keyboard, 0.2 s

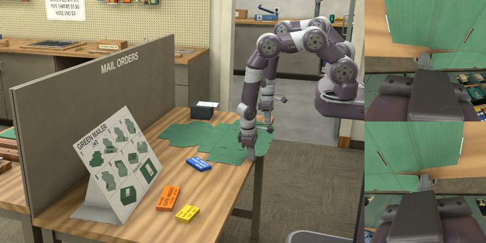R 439 735 2006, 2 98 -20, 35 18 92, 0. L 292 735 1606, 16 98 14, 34 -19 92, 0. Base. Camera 752, 0 34 94, 100 1 0

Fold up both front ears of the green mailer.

R> a1 s5 k1 L> d2 w5 i1 l1
